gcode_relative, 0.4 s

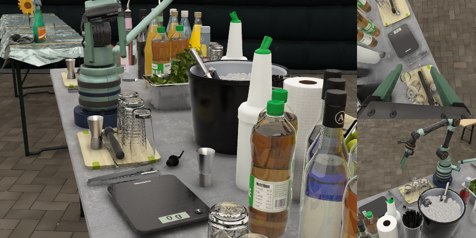R 292 -242 290, 35 -29 -89, -86 -47 -19, 70. Camera 1116 -1037 497, -58 76 -31, 79 61 1

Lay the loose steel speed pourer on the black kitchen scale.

G91 G1 X65.9 Y42.2 Z-49.1 A8.1 B4.8 C-0.5 S55.0
